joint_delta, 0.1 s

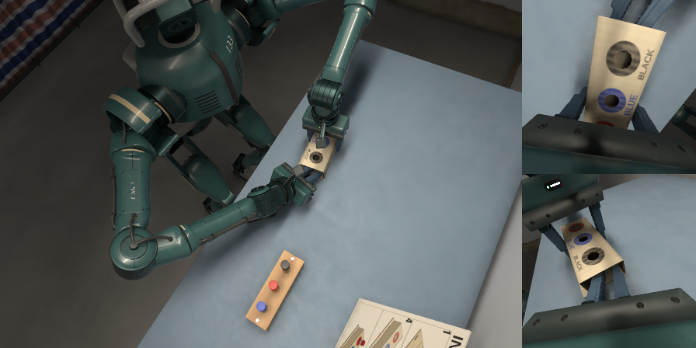R joints 96 47 -117 118 123 -11 135, 414 -12 17, 17 85 -50, 98 -18 2, 14. L joints 113 27 -115 113 -77 70 1, 389 78 19, 2 0 -100, -98 -19 -2, 69. Torso joints 244. Base. Camera 638 -380 907, -35 28 -89, 80 59 -12

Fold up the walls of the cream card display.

R507485471488491494511500 L488494492494492494495490 T498 B500500500
